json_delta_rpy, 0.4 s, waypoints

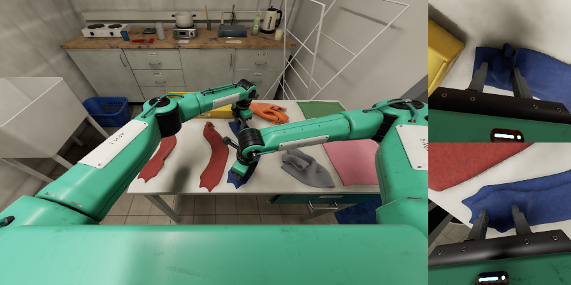R 400 -112 878, 1 0 -100, 84 -54 1, 42. L 685 -137 879, -1 -1 -100, -87 -50 1, 42. Base. Head 0 52. Camera 132 -2 1428, 62 0 -79, 0 -100 0

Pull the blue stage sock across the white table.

{"right": {"position": {"x": 1.6, "y": -7.1, "z": 46.1}}, "left": {"position": {"x": -5.0, "y": 11.2, "z": 50.1}}, "base": {"forward": 0.0, "left": 0.2, "turn_left": 0.0}, "head": {"pan": 0.1, "tilt": 0.0}}
